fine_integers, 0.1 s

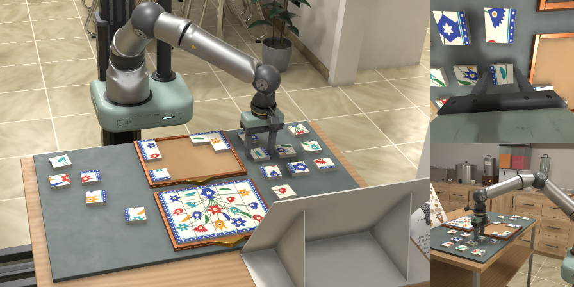R 582 266 32, 0 0 -100, 4 -100 0, 58. Base. Camera 2057 -371 1069, -80 27 -54, 30 95 5
58193,26566,3187,31395,686,-4,5809,0,0,0

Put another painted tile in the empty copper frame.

58176,26591,3168,31402,692,-4,3809,0,0,0
